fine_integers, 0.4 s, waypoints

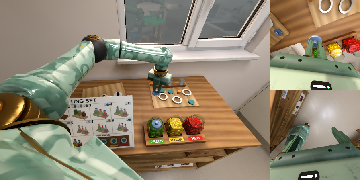R 358 -444 235, 0 0 -100, 0 -100 0, 110. L 534 203 204, 0 0 -100, 10 -99 0, 17. Base. Head 36 45. Camera 105 48 644, 57 42 -71, 59 -81 0
35792,-44393,23491,31392,46,-11,11000,53364,20322,20386,31329,1625,12,1651,0,0,0,6307,7868

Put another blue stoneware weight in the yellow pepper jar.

35761,-44394,23496,31401,46,-6,11000,47091,4760,20116,31222,2756,-71,849,13,-1,-1,6301,7869
